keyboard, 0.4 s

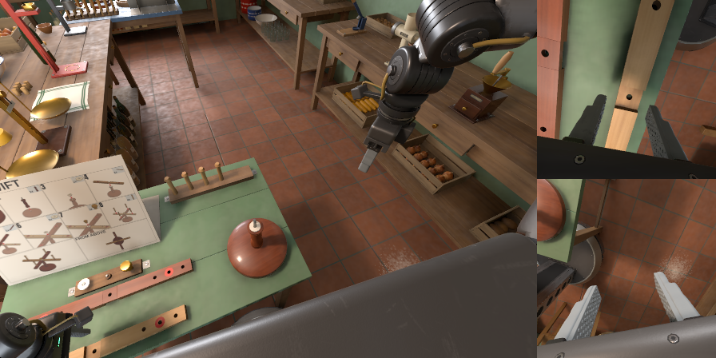R 245 391 361, 0 100 0, 59 0 81, 65. L -428 639 -4, 0 100 0, 39 0 -92, 49. Base. Camera 703, 0 80 60, 100 0 0

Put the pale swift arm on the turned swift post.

L> a1 f2 s3 e1
